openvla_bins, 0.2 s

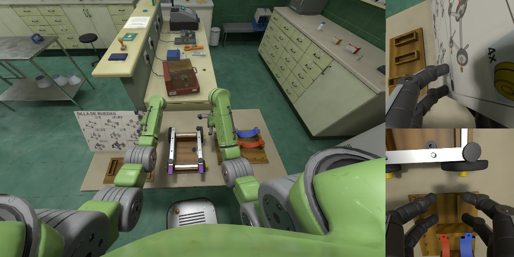R 116 7 761, 1 55 84, -1 -84 55, 37, tips 18 -26 146, 18 26 147, -18 26 147, -18 -26 147. L -319 20 816, -55 60 58, 14 -62 77, 0, tips 19 7 146, 18 -7 146, -18 -7 146, -18 7 146. Base. Head -8 56. Camera 818, 0 -56 -83

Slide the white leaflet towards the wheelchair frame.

128 128 128 128 128 128 74 128 128 128 128 128 128 128 128 128 128 128 128 129 128 128 128 128 128 0 128 128 128 128 128 128 128 128 128 128 128 128 128 128 128 128 128
